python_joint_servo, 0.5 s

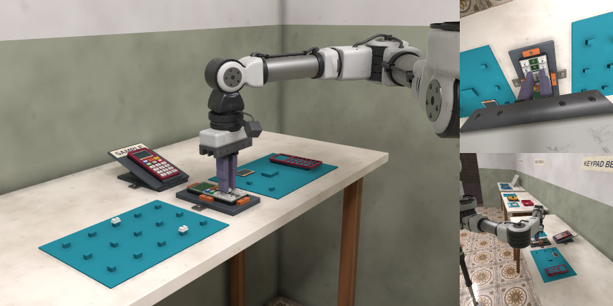R joints 54 93 -90 118 92 -88 -116, 670 35 43, 0 0 -100, 0 100 0, 12. Torso joints 597. Base. Camera 75 740 386, 61 -74 -29, -77 -64 -1
arm.servo_j([0.948, 1.623, -1.578, 2.060, 1.611, -1.541, -2.031])
arm.gripper.move(0.012)
torso.move(0.597)
base.move(0.000, 0.000, 0.000)

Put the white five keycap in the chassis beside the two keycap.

arm.servo_j([0.944, 1.614, -1.586, 2.056, 1.600, -1.539, -2.030])
arm.gripper.move(0.010)
torso.move(0.598)
